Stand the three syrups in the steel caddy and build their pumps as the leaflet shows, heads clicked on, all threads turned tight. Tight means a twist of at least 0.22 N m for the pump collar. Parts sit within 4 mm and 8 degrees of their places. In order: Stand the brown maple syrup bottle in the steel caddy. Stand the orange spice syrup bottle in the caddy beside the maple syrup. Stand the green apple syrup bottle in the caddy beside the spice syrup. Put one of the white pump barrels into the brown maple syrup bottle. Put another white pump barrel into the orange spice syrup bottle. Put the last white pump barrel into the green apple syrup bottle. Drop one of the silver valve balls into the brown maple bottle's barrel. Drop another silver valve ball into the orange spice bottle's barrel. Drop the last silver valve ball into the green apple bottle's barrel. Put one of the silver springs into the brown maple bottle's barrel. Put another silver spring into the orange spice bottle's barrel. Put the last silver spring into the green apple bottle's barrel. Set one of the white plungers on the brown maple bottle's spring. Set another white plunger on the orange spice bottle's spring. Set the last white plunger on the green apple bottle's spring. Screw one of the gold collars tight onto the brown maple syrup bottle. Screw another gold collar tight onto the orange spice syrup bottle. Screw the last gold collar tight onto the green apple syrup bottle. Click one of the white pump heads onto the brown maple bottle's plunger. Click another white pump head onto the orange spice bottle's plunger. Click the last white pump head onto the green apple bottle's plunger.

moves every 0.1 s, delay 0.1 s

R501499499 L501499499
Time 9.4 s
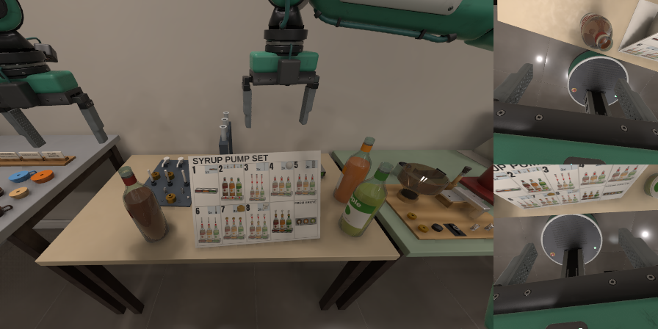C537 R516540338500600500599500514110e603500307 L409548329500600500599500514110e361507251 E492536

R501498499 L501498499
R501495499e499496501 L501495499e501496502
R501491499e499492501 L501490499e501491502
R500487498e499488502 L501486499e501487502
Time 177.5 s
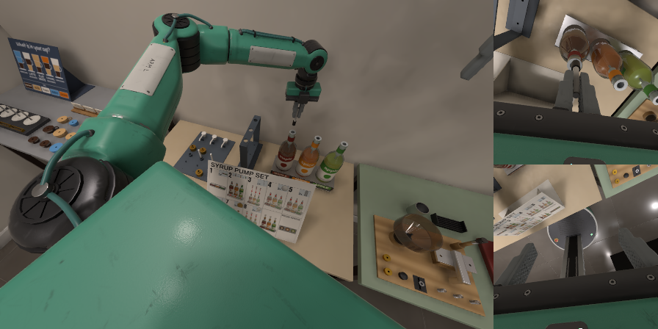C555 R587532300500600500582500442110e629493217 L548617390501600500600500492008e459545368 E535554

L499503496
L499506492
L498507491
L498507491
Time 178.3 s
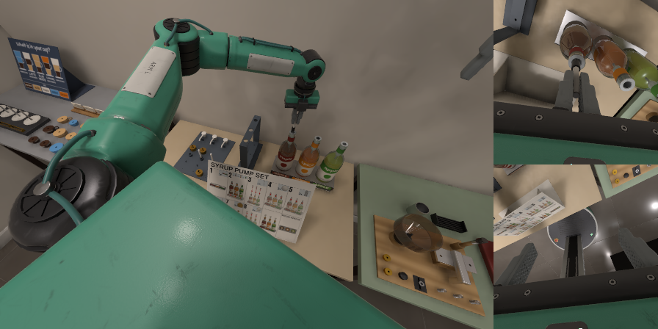C555 R587532300500600500582500442110e629493217 L548623387500600500600500492008e458548369 E535554

L499510499
L498511499
L499511500
L499509500
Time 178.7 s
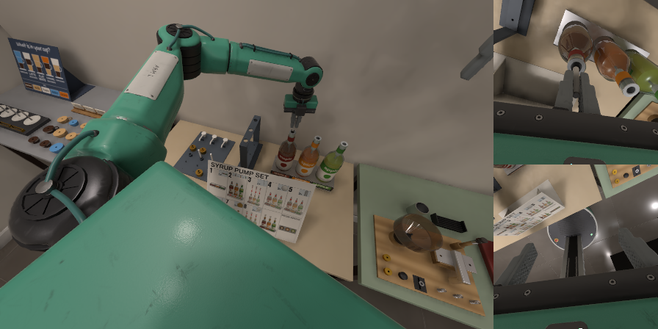C555 R587532300500600500582500442110e629493217 L548628387501600500600499492008e459551369 E535554

L499505499
hold
hold
hold
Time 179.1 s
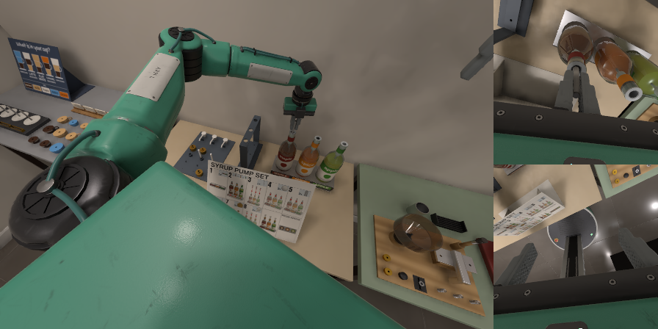C555 R587532300500600500582500442110e629493217 L548629387501600500600499492008e459552369 E535554

L499499500500500501520
hold
hold
hold
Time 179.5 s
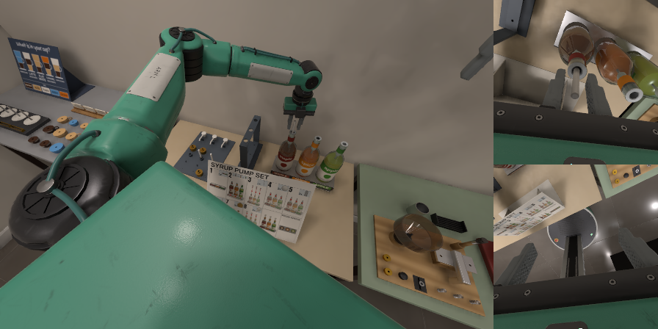C555 R587532300500600500582500442110e629493217 L548630387500600500600500492028e459552369 E535554

L500496498
L500490498e502493499
L499480499
L499469499
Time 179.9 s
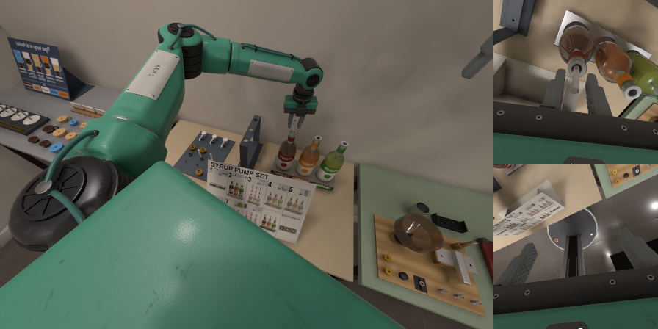C555 R587531300500600500582500442110e629493217 L548624387500600500600500492028e459548368 E535554

L496467499
L491474500
L481488502
L470502504e477500501
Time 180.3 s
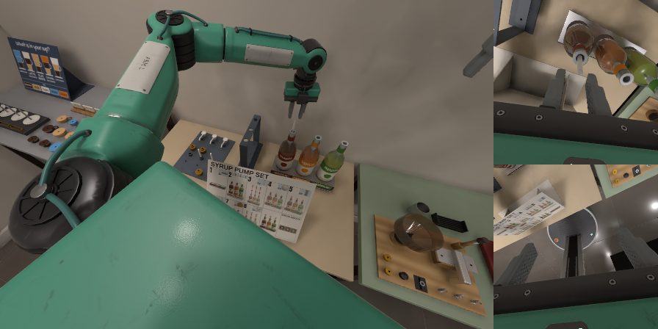C555 R587531300500600500582500442110e629493217 L543614387500600500600500492028e454544369 E535554

L460513506e467504500
L451518507e458507498
L446519507e455511496
L447518508e457510494
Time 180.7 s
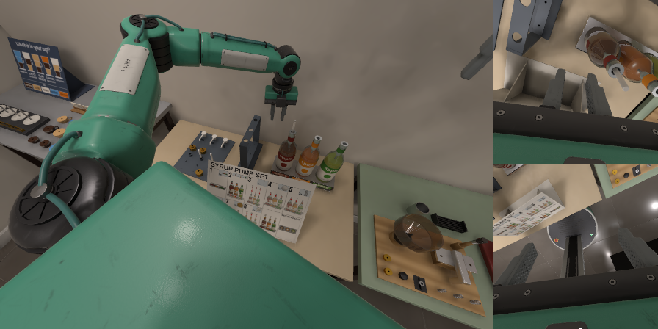C555 R587532300500600500582500442110e629493217 L524622390500600500600500492028e436547367 E535554

L447520508e459510492
L448520507e461508490
L447520507500500500500
L447519508
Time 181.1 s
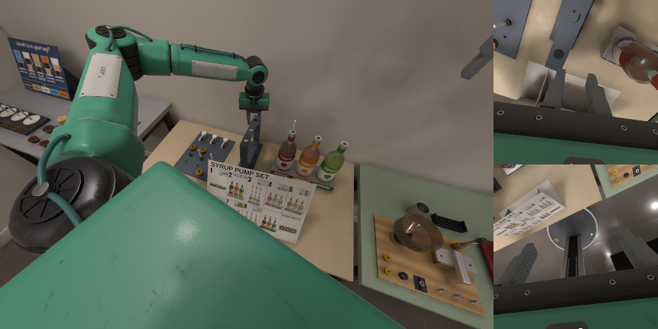C555 R588532300500600500582500442110e629493217 L500631394500600500600500492028e416550363 E535554

L447519508
L447519508
L448519507e469506483
L448519507e472504483
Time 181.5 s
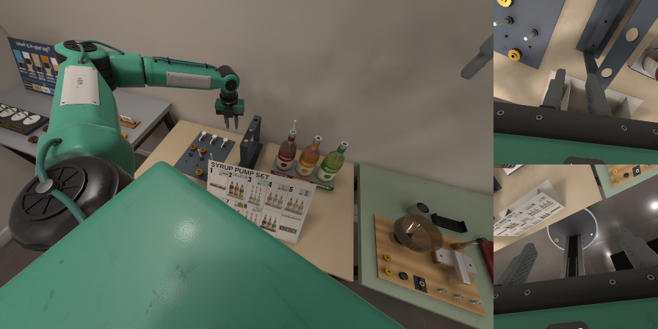C555 R588532300501600500582500442110e629493217 L477640398500600500600500492028e401555355 E535554

L447519508e473505483
L448519507e477506483
L449520507e479505484
L449521507
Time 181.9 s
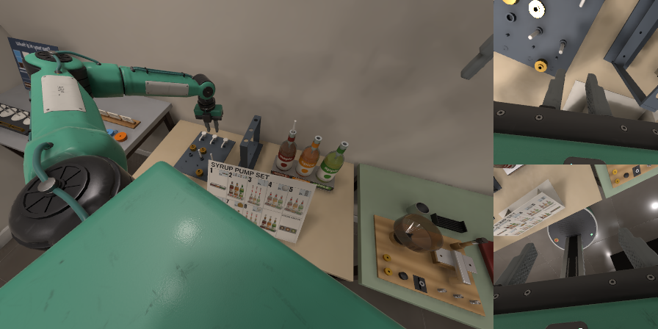C555 R588532300501600500582500442110e630493217 L454650402500600500600500492028e389557347 E535554

L453527506
L460535506
L469541504
L483540502501500500500
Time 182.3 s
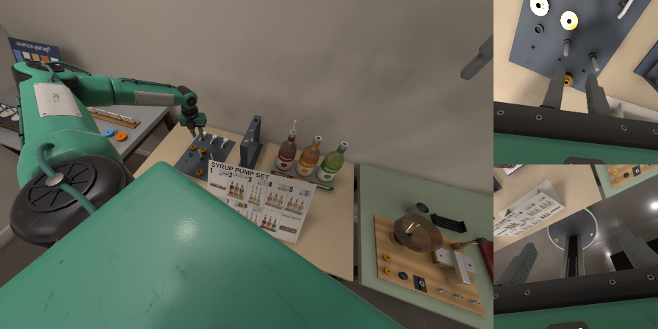C555 R588532300501600500582500442110e630493218 L436665404500600499600500491028e386560344 E535554

L492533501
L497521499
L499510498e508502507
L499503498
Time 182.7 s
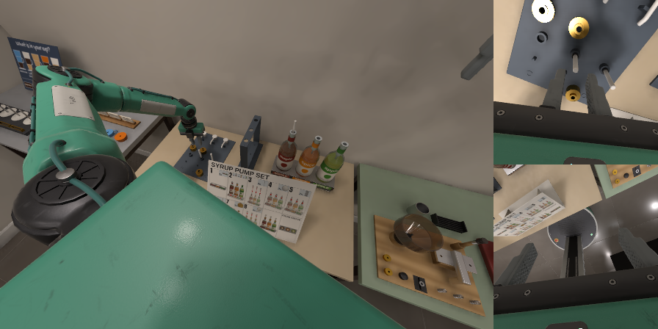C555 R588532300501600500582500442110e630493217 L433676404500600500600500491028e389562347 E535554

hold
hold
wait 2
L501498499
L502498499
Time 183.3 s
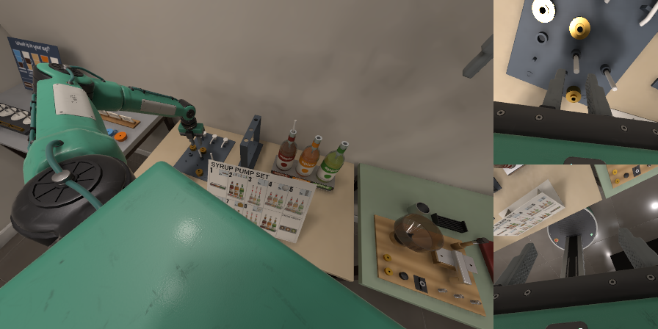C555 R588531300501600500582500442110e629493217 L433675405500600500600500491028e389562347 E535554

L502498499
L501498499
hold
hold
Re502496502 L500506495e506498504
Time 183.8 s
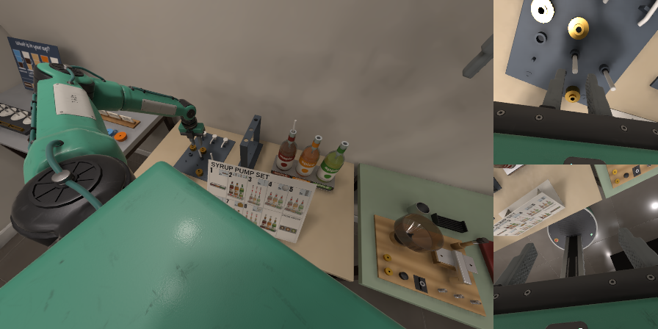C555 R588531300501600500582500442110e629493217 L434675405500600500600500491028e390562347 E535554

L500513492
L501516493
L500516496
L500518499
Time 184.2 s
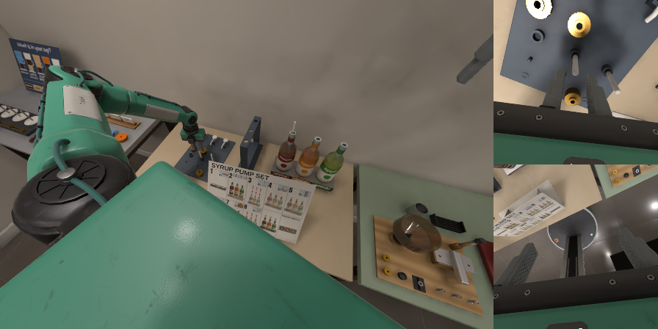C555 R588533300501600500582500442110e630494217 L434684403500600500600500491028e393565349 E535554

L500521499
L500522499
L501521498
L500512498
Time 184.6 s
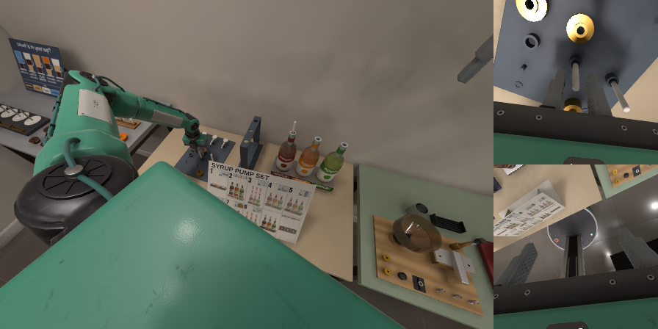C555 R588533300501600500582500442110e630494217 L434694403500600500600500491028e398570352 E535554

hold
L500498499
hold
L500499499500500500472
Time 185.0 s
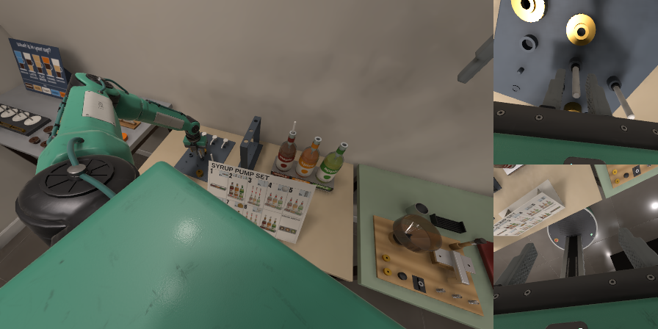C555 R588533300501600500582500442110e630494217 L434695403500600500600500491028e398571352 E535554

hold
hold
hold
L501497498
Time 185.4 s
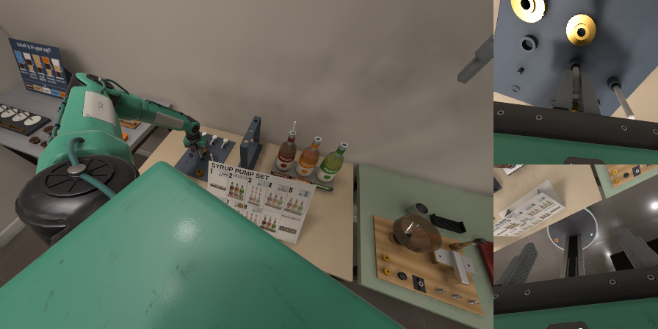C555 R588533300501600500582500442110e630494217 L434695403500600500600500491008e398571352 E535554

L501492499
L500484499
L501470498e489485495
L504457496e484479491
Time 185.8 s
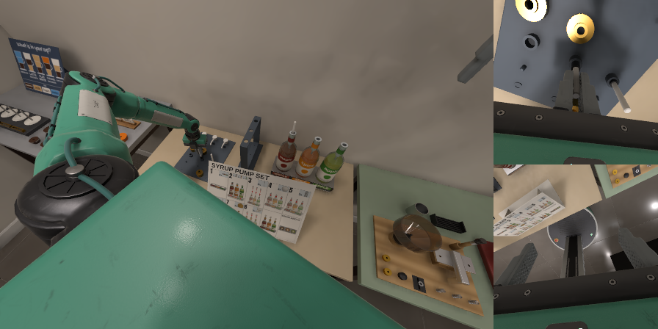C555 R588533300501600500582499442110e630494217 L434688402500600500600500491008e395567350 E535554

L512449492
L522449486
L533457481
L541465477
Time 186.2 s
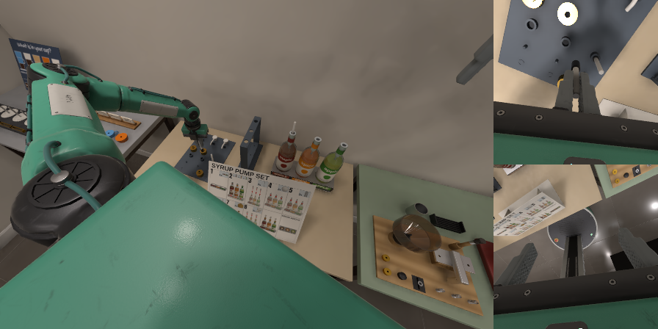C555 R588533300501600500582500442110e630494218 L443668398500600500600500492008e387560346 E535554

L548471474
L549477472e514496512
L550478471e518493515
L550477472
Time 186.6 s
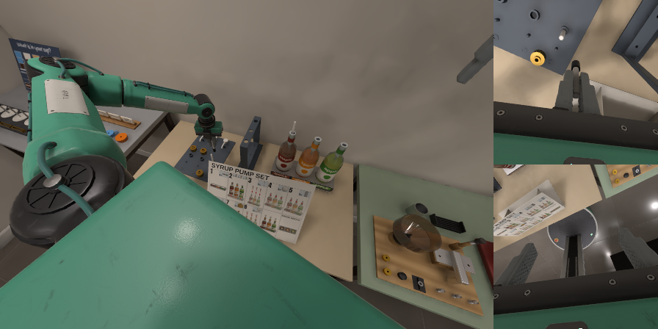C555 R588533300501600500582499442110e630494217 L464657386500600500600500492008e392558349 E535554

L550477473
L551477474
L552477477499500500500
L552477481e541492521
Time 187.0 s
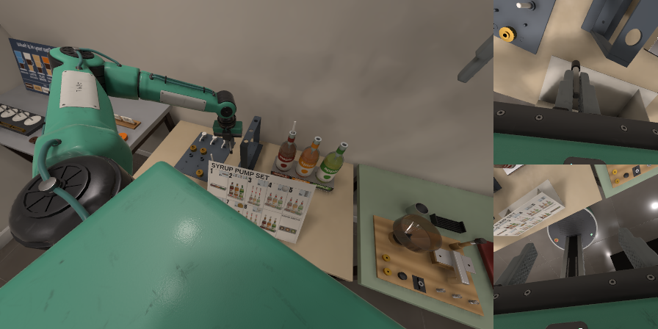C555 R588533300501600500582499442110e630494218 L487647376500600500600500492008e404556357 E535554

L554477486e544490521
L555477489e546492519
L555477493e550491517
L554476497e551490514
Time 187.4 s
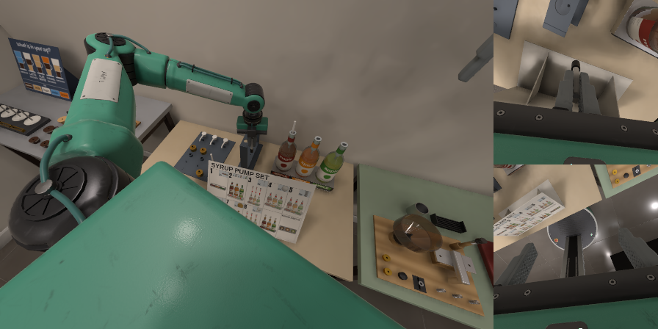C555 R588533300501600500582499442110e629493217 L511637372500600500600500492008e423551365 E535554

L555476500e551490511
L555477503
L554478506
L555477508
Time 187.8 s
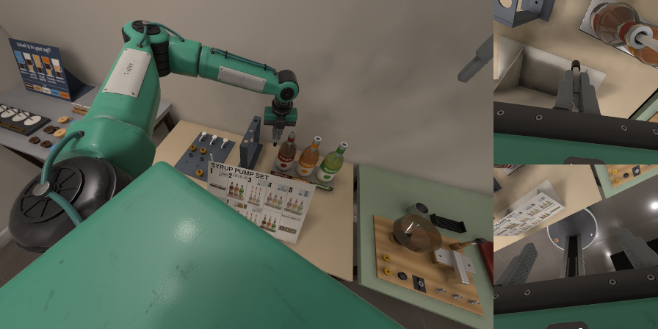C555 R588533300501600500582500442110e629493217 L535628374500600500600500492008e446548369 E535554

L554478509
L554478509e554494496
L553478509e554494493
L551479508e551496490
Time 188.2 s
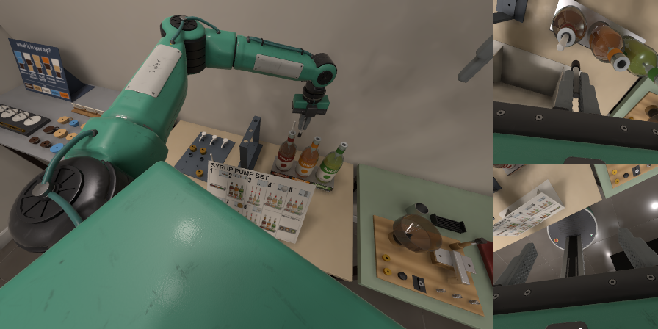C555 R587533300501600500582500442110e629493217 L559618379500600499600500492008e469545367 E535554

L540487506
L530494505
L516503503
L506509501
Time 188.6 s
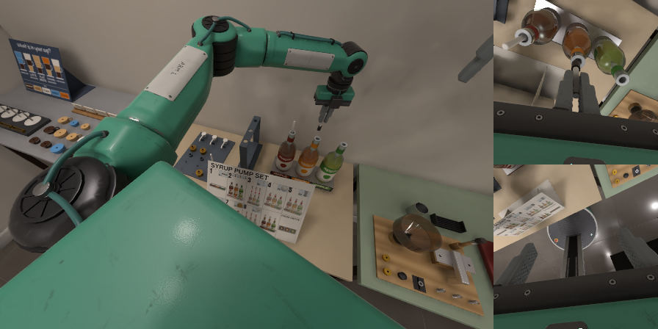C555 R587533300500600500582500442110e629493217 L573615381500600500600500492008e482546364 E535554

L500507500
L498502500
hold
hold
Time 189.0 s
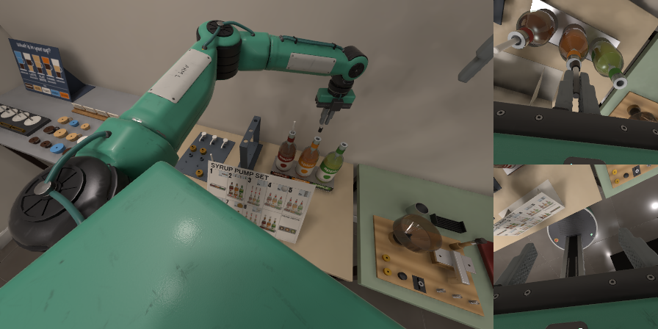C555 R587533300500600500582500442110e629493217 L573618381500600500600500492008e483547364 E535554

hold
hold
hold
L497500499
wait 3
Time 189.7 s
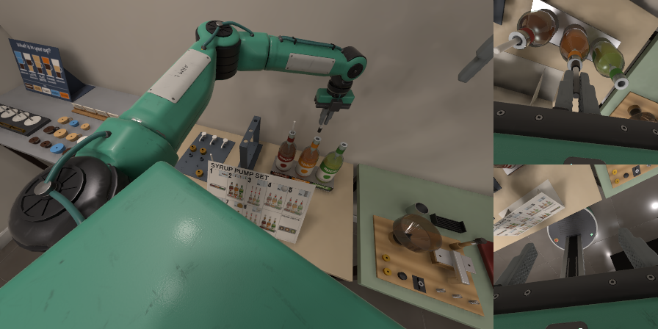C555 R587533300500600500582500442110e629493217 L573618381500600500600500492008e483547364 E535554

L499502496
L499505492
L499507491
L499507492
